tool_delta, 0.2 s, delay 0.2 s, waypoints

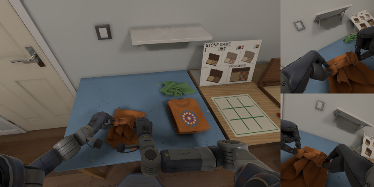R -21 581 273, -28 87 42, 14 -39 91, 0, tips 16 37 126, 17 51 125, 7 45 63, -10 43 56, -22 42 51. L -147 581 293, 39 86 31, -14 39 -91, 0, tips 16 -36 125, 16 -54 126, 7 -45 63, -10 -43 56, -22 -42 51. Base. Camera 1460, 0 76 64, 100 0 0

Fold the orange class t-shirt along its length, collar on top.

R496483511499500500501t500519494i503484493m500500500r500500500l501499500 L497518511501501501500t501484494i503518493m500500500r500500500l501500500 B500500500
